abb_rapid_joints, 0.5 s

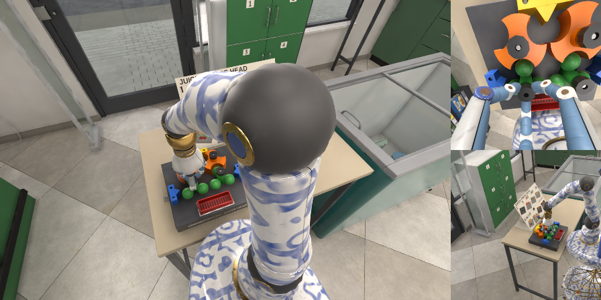R joints -38 6 -21 128 3 46 142, 373 102 117, 0 0 -100, -61 -79 0, 22, tips 0 -17 145, 17 9 145, -17 11 145. Torso joints 525. Base. Head -21 51. Camera 12 124 694, 59 -22 -78, -35 -94 0
MoveAbsJ [-38.1,6.4,-21.1,127.8,3.2,46.4,142.4], vmax, fine, tool0;
g_MoveTo 21.6;
Set_thumb [0.0,-17.5,144.7];
Set_index [16.7,9.1,144.8];
Set_middle [-16.9,10.5,144.7];
Set_torso [524.9];
Set_base [0.0,0.0,0.0];
Set_head [-20.6,51.0];

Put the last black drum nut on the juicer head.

MoveAbsJ [-37.4,6.3,-20.2,128.1,2.9,46.2,137.1], vmax, fine, tool0;
g_MoveTo 27.8;
Set_thumb [0.0,-21.7,145.2];
Set_index [20.1,10.8,145.5];
Set_middle [-20.2,12.6,145.2];
Set_base [-0.1,0.1,0.0];
